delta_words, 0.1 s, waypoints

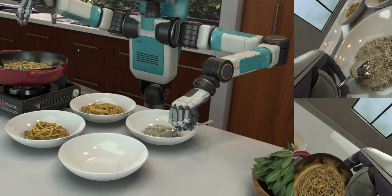R -362 183 1305, 0 100 0, -70 0 -71, 93, tips 15 -10 122, 21 103 119, 4 105 123, -13 105 119, -28 101 98. L 125 446 1018, -3 97 -26, 88 15 45, 0, tips 18 -32 104, 20 -49 107, 5 -30 90, -9 -33 101, -18 -32 71. Camera 490, 2 32 95, 100 -5 0

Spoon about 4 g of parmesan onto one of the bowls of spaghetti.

R left 2 down 1 near 1 tipaway 0 L right 1 down 3 away 7 cw 2 tipleft 4t499499499i501504498m499495507r501504495l500500500
